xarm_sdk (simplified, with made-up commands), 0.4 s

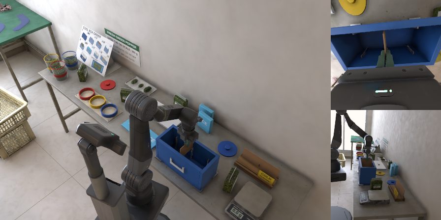R 381 -133 1016, 0 0 -100, -29 -96 0, 2. Base. Camera -535 -455 2261, 63 31 -71, 44 -90 0
arm.set_servo_cartesian([380.7, -132.6, 1016.4, -180.0, -0.2, -16.7])
arm.set_gripper_position(19)
base.move(0.0, 0.0, 0.0)

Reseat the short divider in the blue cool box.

arm.set_servo_cartesian([380.6, -132.5, 1010.3, -180.0, -0.2, -16.7])
arm.set_gripper_position(0)
base.move(-0.2, 0.0, 0.0)
